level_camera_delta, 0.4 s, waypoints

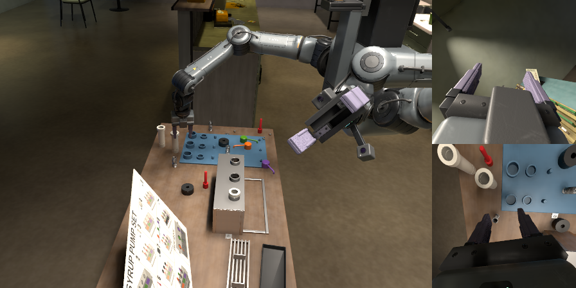R -126 819 1390, -3 98 22, 99 0 16, 57. L 168 258 476, -52 -22 -82, -58 80 16, 94. Base. Camera 1748, 2 53 85, 100 -3 0

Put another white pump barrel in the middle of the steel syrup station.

R459509573505495500500 L500500500 B500500500
